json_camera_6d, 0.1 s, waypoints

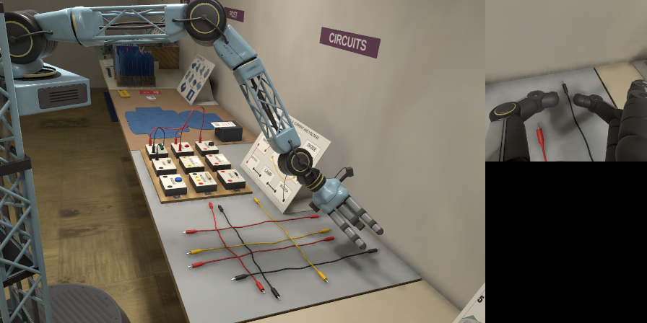R 351 185 1211, 72 66 19, 3 24 -97, 23, tips 0 -24 158, 30 118 163, 0 22 160, -30 125 157. Base. Camera 712, 8 -92 -39
{"arm": {"position": [0.351, 0.185, 1.211], "rotation": [0.689, -0.708, -0.157, 0.031, 0.245, -0.969], "gripper": 0.023, "thumb": [0.000, -0.024, 0.158], "index": [0.030, 0.118, 0.163], "middle": [0.000, 0.022, 0.160], "ring": [-0.030, 0.125, 0.157]}, "base": [0.000, 0.000, 0.000]}

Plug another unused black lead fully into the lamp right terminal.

{"arm": {"position": [0.357, 0.241, 1.223], "rotation": [0.677, -0.718, -0.162, 0.039, 0.254, -0.966], "gripper": 0.022, "thumb": [0.000, -0.025, 0.158], "index": [0.030, 0.124, 0.158], "middle": [0.000, 0.022, 0.160], "ring": [-0.030, 0.125, 0.157]}, "base": [0.000, 0.000, 0.000]}
